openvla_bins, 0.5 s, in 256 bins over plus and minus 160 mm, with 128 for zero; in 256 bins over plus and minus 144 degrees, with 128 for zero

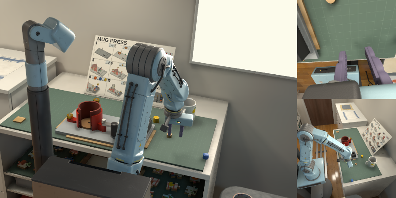R 88 130 1514, -4 83 56, 98 13 -12, 33. Base. Camera 1762, 5 -89 -46

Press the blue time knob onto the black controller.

216 163 121 123 132 131 116 128 128 128
